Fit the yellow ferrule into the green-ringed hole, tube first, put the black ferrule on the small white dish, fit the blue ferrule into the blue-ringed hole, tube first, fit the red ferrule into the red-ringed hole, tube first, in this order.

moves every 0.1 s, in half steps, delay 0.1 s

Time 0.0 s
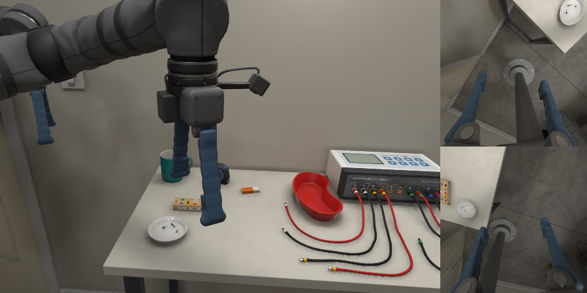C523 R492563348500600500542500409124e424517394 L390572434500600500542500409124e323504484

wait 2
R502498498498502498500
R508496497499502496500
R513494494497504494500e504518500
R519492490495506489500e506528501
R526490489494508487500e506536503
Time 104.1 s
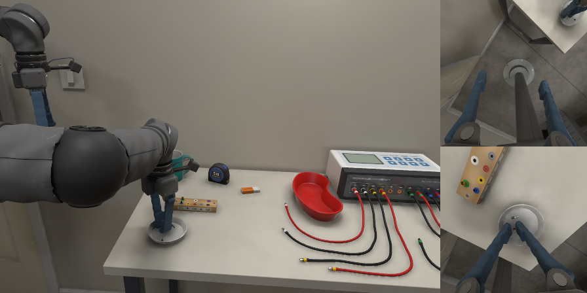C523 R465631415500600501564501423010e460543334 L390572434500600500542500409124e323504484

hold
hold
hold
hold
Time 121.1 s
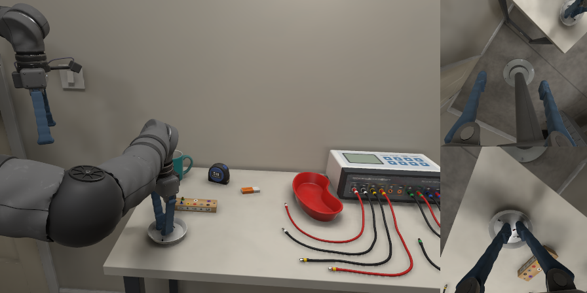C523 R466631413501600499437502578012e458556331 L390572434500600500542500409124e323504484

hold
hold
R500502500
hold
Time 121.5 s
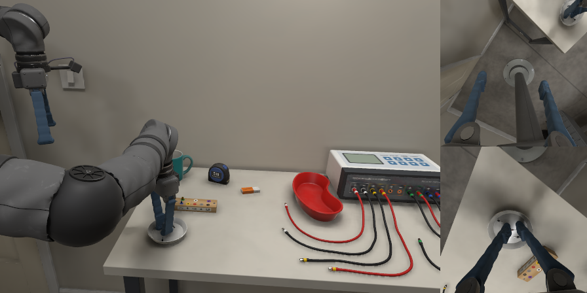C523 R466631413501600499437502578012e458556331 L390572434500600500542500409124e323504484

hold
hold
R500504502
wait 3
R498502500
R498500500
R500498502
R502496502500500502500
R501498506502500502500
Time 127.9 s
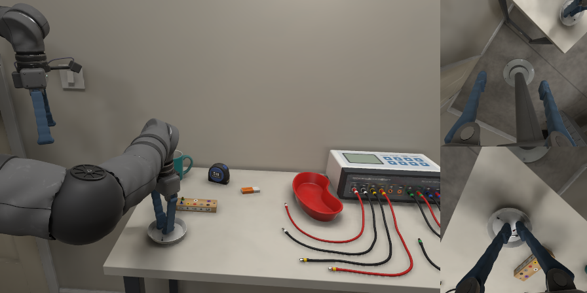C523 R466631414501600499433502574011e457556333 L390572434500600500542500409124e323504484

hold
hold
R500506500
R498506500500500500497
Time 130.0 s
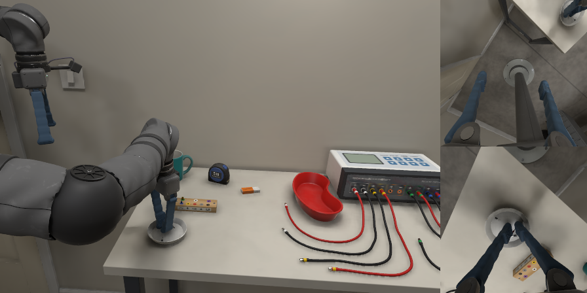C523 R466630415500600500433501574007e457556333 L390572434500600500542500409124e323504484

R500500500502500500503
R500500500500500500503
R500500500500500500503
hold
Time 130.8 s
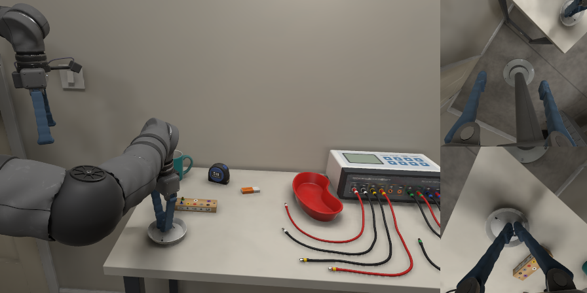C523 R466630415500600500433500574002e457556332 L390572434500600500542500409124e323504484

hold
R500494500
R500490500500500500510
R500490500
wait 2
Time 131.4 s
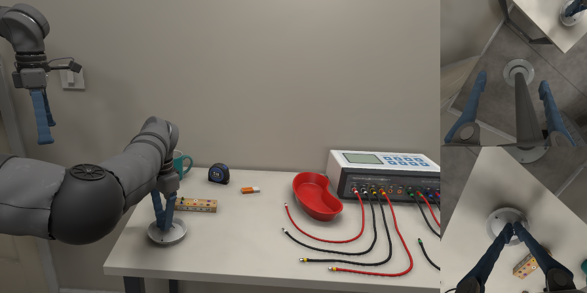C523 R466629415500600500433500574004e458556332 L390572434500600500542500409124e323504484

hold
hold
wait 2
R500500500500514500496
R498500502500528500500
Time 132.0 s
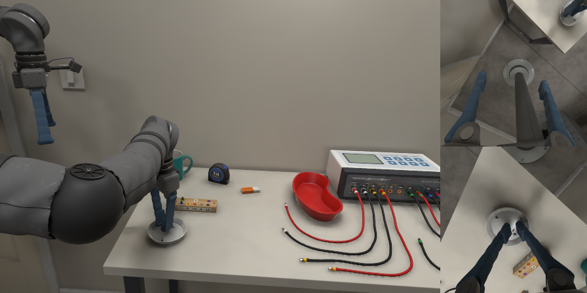C523 R466629415500600500433500574012e458555332 L390572434500600500542500409124e323504484

R498500502500550502500e503486504
R498500504500562502500
R498502502500562500500
R498504502500552500500
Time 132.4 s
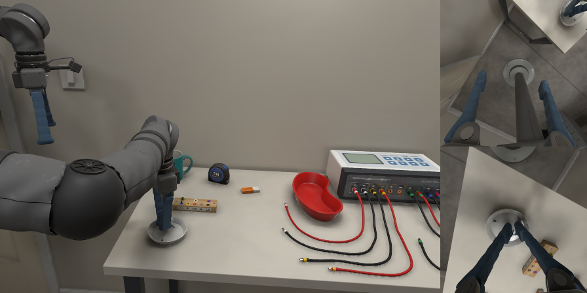C523 R465629415500600500459500591006e458553333 L390572434500600500542500409124e323504484

R498504502500532500500
R500506500500516500500
R500506500
R500506498
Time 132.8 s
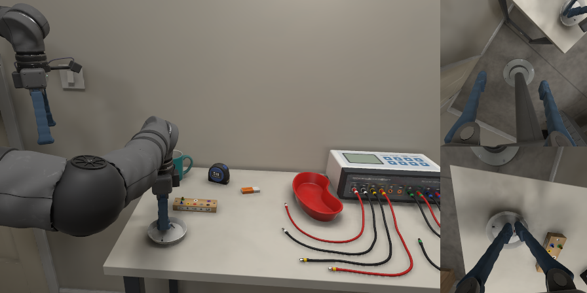C523 R465630416500600500477500597006e458553333 L390572434500600500542500409124e323504484

R500506498500502500500
R500506498500504500500
R502504496500508500500
R502502496500510500500
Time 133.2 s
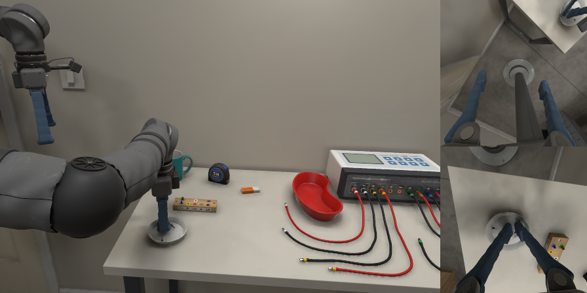C523 R465631415500600500479500598006e458554333 L390572434500600500542500409124e323504484

R502500496500510500500
hold
R500500500
hold
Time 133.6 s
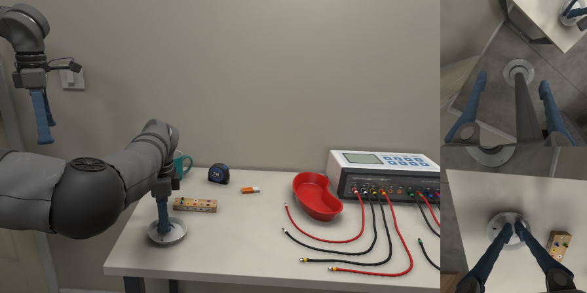C523 R466631415500600500483500599006e458554332 L390572434500600500542500409124e323504484

hold
R500500500500504500500
R500500500500510500500
R500500500500518500500
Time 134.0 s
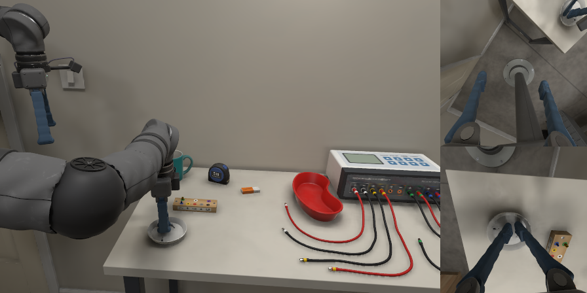C523 R465631415500600500485500599006e458553333 L390572434500600500542500409124e323504484

R498500500500526500500
R498500500500536500500
R498500500500544500500
R498502502500548500500
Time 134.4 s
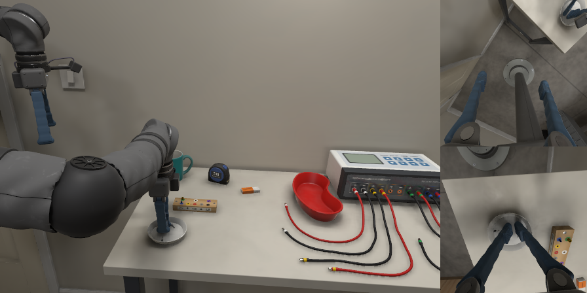C523 R465631415500600500499500600006e458553333 L390572434500600500542500409124e323504484

R498502502500552500500
R500500502500550500500
R502500500500544500500
R504500499500538500500
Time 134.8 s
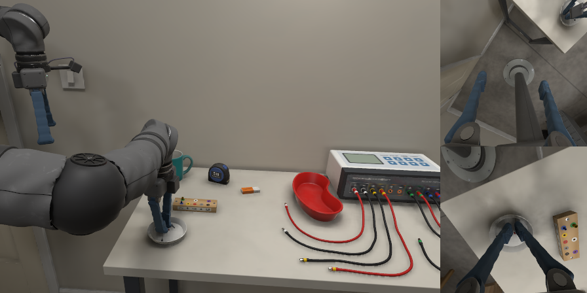C523 R465631415500600500529500596006e458552333 L390572434500600500542500409124e323504484

R506500497500532500500
R509500495500530500500
R509500495500528502500
R506500497500530502500
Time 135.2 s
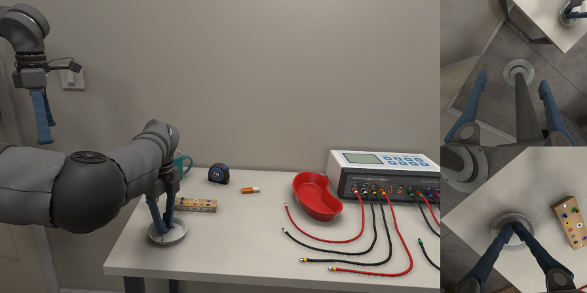C523 R466631414500600500551500586006e459551332 L390572434500600500542500409124e323504484

R502500496500534500500
R500500498500538500500
R498500498500542500500
R498500500500540500500
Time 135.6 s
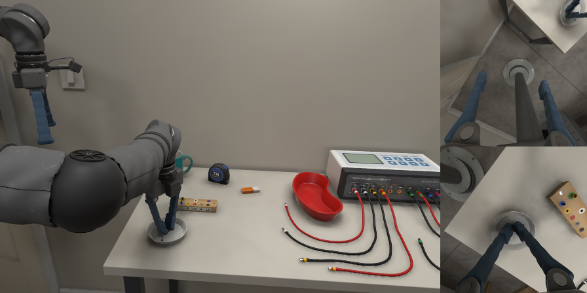C523 R467631414500600500568500573006e459550332 L390572434500600500542500409124e323504484

R498500500500534500500
R500500500500526500500
R500498500500518500500
R500494500500512500500
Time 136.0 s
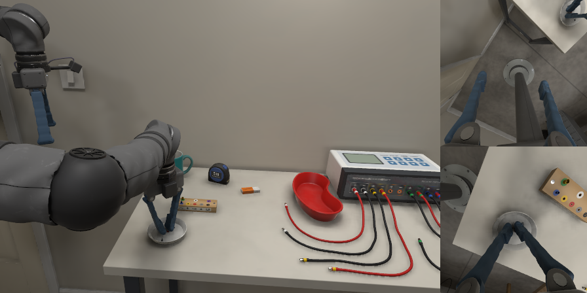C523 R467631414500600500581500559006e459550332 L390572434500600500542500409124e323504484

R500490500500504500500
R500488500500494500500
R500490500500482500505
R500494500500460500500
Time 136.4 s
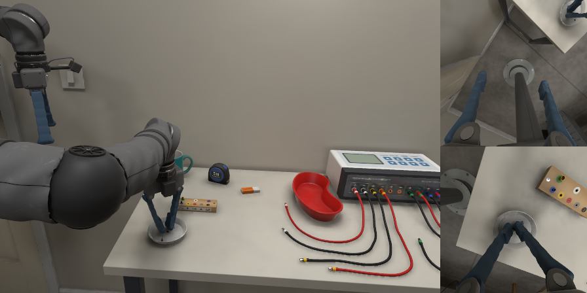C523 R467630414500600500583500556006e459549332 L390572434500600500542500409124e323504484

R500498498500438500500
R500500498498424500500e500504500
R502500498500416500500e500504500
R500500498500414500500
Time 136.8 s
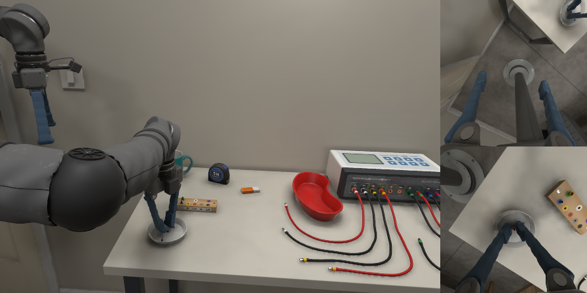C523 R467629414500600500556500583011e459550332 L390572434500600500542500409124e323504484

R500500498500414500500
R500502498500414500500
R500502498500414500500
R500502498500412500500
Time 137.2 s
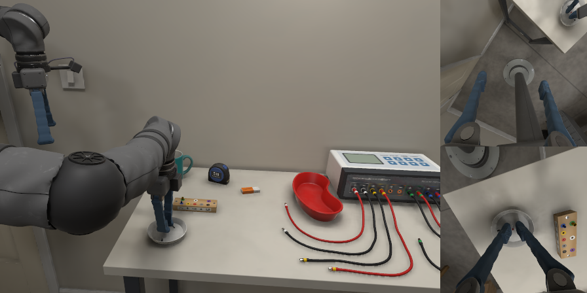C523 R467629413500600500506500600011e459552331 L390572434500600500542500409124e323504484

R500500498500412500500
R500500498500414500500
R500500500502418500500
R500500498502430500500
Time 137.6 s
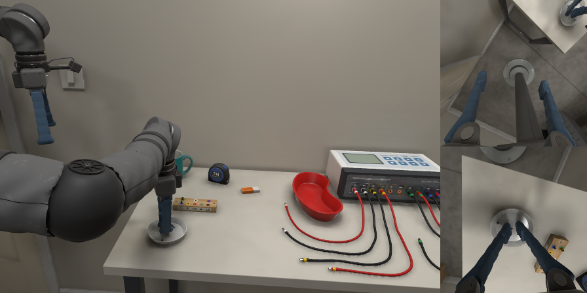C523 R467629413500600500454500589011e458554331 L390572434500600500542500409124e323504484

R500502498500446500500
R500500500500468500500
hold
R500500500500496500500
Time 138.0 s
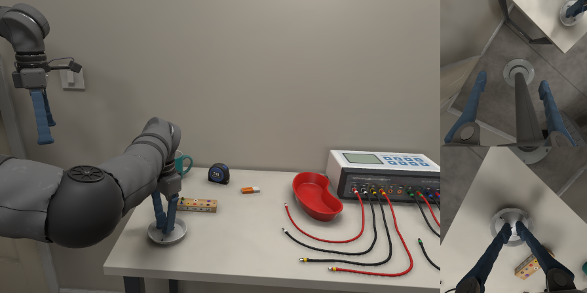C523 R467629413500600500429500571011e458555330 L390572434500600500542500409124e323504484

hold
hold
R502500498500490500500
R502500496500476500500
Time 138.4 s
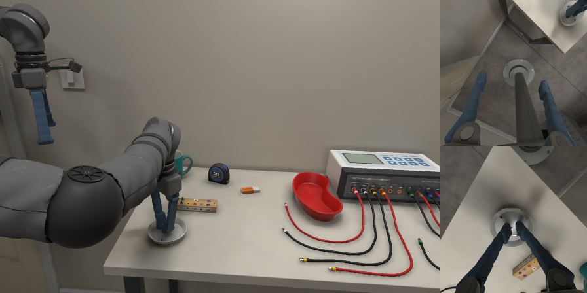C523 R467629413500600500428500570011e458556330 L390572434500600500542500409124e323504484

R505502495500458500500
R505502493500446500500
R505502493500448500500
R503500494500458500500
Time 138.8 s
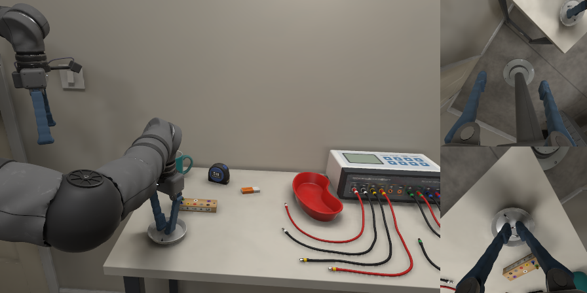C523 R468629412500600500411500546011e458557329 L390572434500600500542500409124e323504484

R502500498500474500500
R500500500
hold
hold
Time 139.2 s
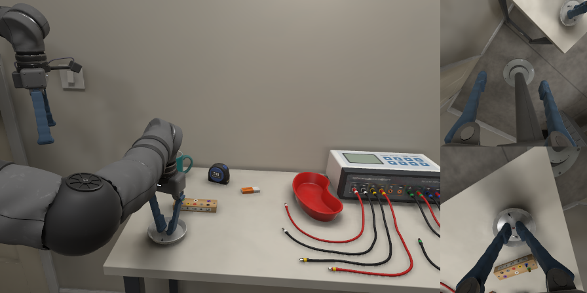C523 R468629411500600500406500535011e457557329 L390572434500600500542500409124e323504484

R502502498500502498500
R506504497500502496500
R506506497
R502508498
hold
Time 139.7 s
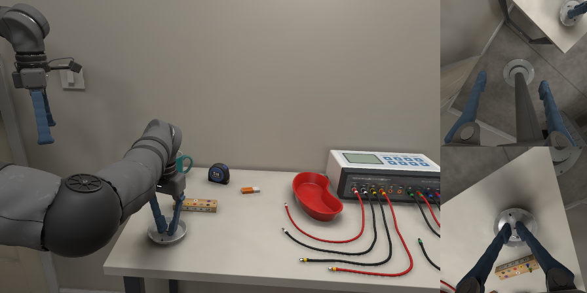C523 R469630411501600500407501536011e457558329 L390572434500600500542500409124e323504484

R500506500
hold
hold
R498504500
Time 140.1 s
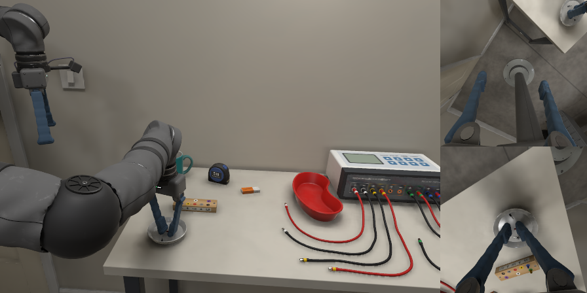C523 R469631411501600500407501536011e457558329 L390572434500600500542500409124e323504484

hold
R496504500
hold
R496504501
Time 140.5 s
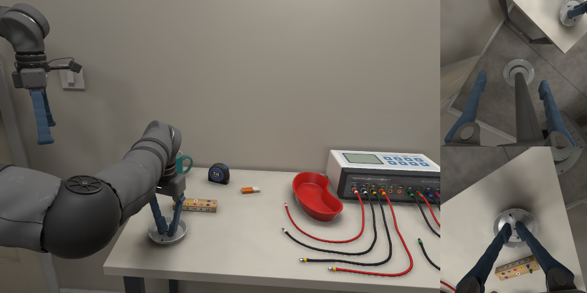C523 R468631411502600500407501536010e457558328 L390572434500600500542500409124e323504484

hold
R496504501
hold
R496504501
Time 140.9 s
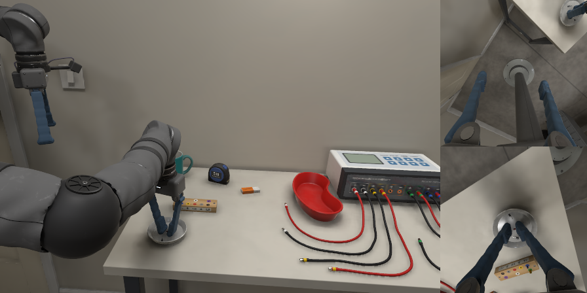C523 R468631411502600500407501536011e457558329 L390572434500600500542500409124e323504484

hold
hold
R498504500
hold
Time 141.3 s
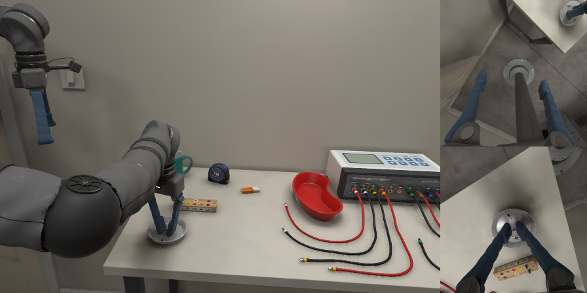C523 R468631412501600500407501536011e457558329 L390572434500600500542500409124e323504484

hold
hold
hold
hold
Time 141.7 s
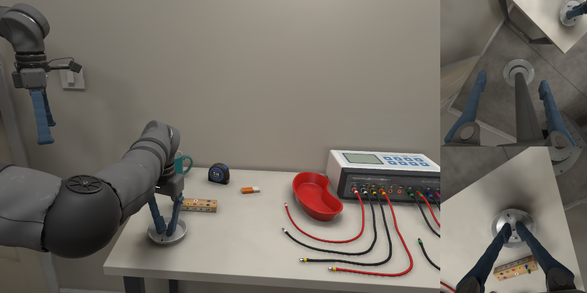C523 R467631412501600500407501536011e457558329 L390572434500600500542500409124e323504484

hold
hold
hold
R500504498
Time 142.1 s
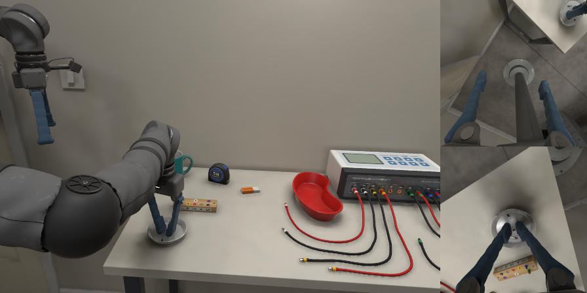C523 R467631412501600500407501536011e457558329 L390572434500600500542500409124e323504484

hold
R500506500
R498506500
hold
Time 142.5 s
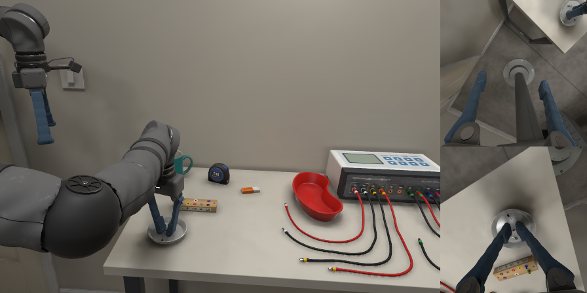C523 R467631412501600500407501536011e457558329 L390572434500600500542500409124e323504484

hold
hold
hold
hold
R500506498498500500503
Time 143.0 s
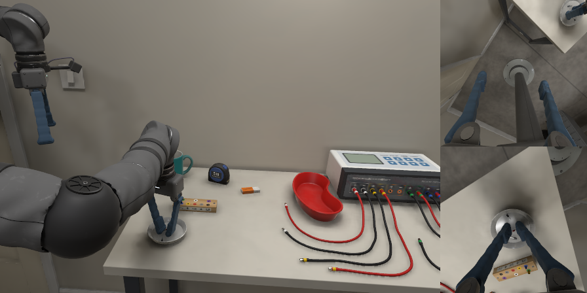C523 R467631412501600500407501536011e457558329 L390572434500600500542500409124e323504484

R498506500498500500503
R498506500500500498503
R498506500500500500503
R496506500500500500503
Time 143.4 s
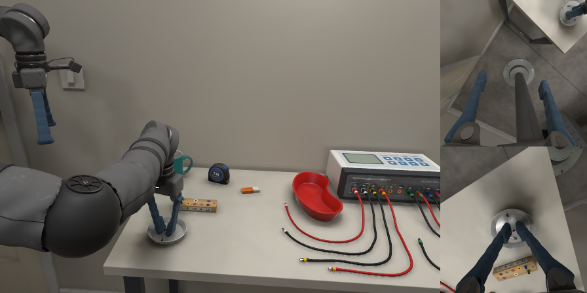C523 R467631412502600500407502536013e457558329 L390572434500600500542500409124e323504484

R496508500498500500495
hold
hold
R500506498
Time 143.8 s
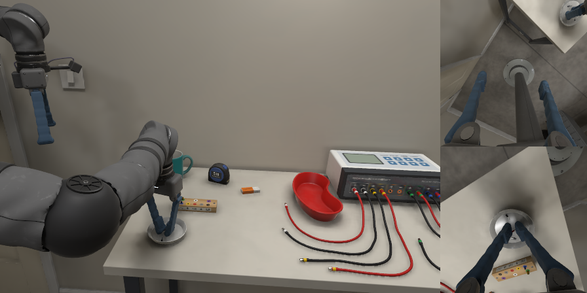C523 R466631412502600500407502536006e457558329 L389572434500600500542500409124e323504484

hold
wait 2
R500506498500500500495
hold
R500504498
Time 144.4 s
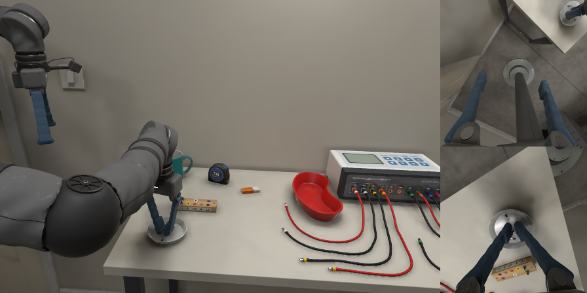C523 R466631412502600500407502536005e457558329 L390572434500600500542500409124e323504484

R500504500
hold
hold
hold
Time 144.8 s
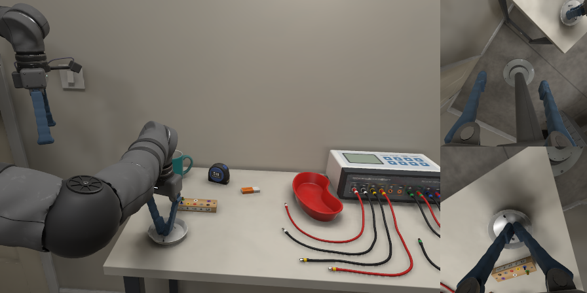C523 R466631412502600500407502536000e457558329 L390572434500600500542500409124e323504484

R498498500
R498494500500502500500
R500490500500506500500
R502488500500514500500
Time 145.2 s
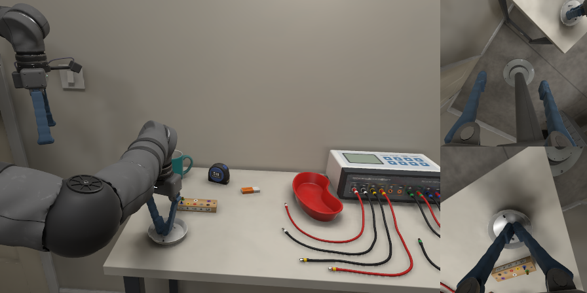C523 R466631412502600500407502537000e457558329 L390572434500600500542500409124e323504484

R502490500500536500500
R500492500502558500500
R502496500502574500500
R502498500502582502500e504482502
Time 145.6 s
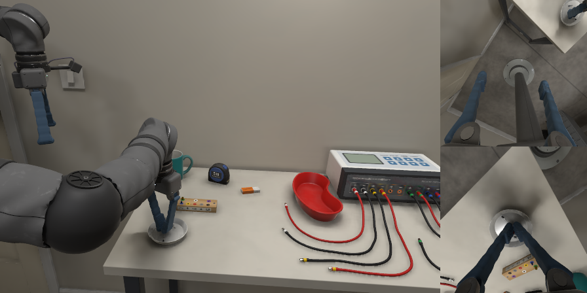C523 R466629412502600500422502563000e458556329 L390572434500600500542500409124e323504484

R502498502500584502500
R502498502500586502500
R502498502502586500500
R502500500502586500500
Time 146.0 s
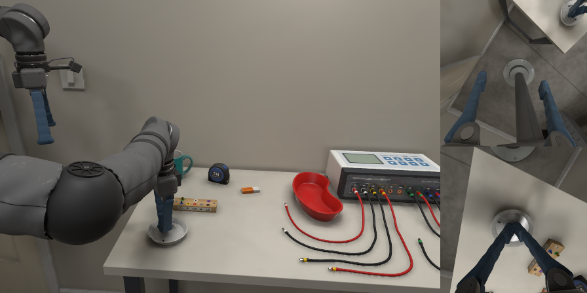C523 R467629412501600500464501593000e458553330 L390572434500600500542500409124e323504484

R502500500500586500500
R502500502500586500500
R500500502500586502500
R500500502500584502500
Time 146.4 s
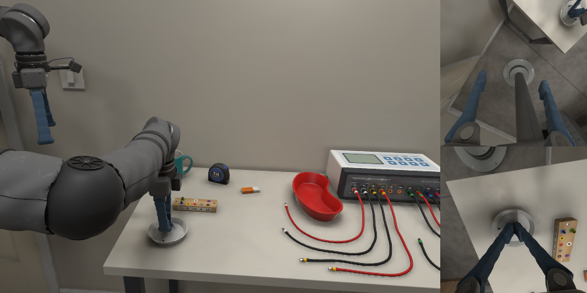C523 R467629412500600500517500599000e459552330 L390572434500600500542500409124e323504484

R500498500500570502500
R502500500500554500500
R502500500500532500500
hold
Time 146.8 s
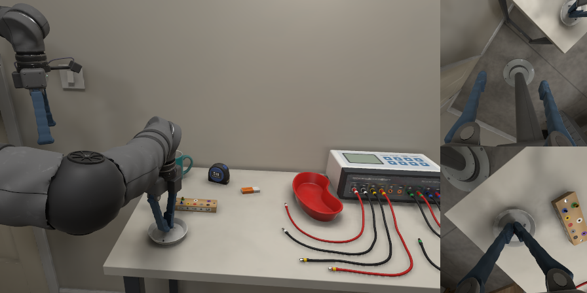C523 R467629413500600500551500586000e459550331 L390572434500600500542500409124e323504484

hold
hold
R500500500500514500500
R500500500500530498500
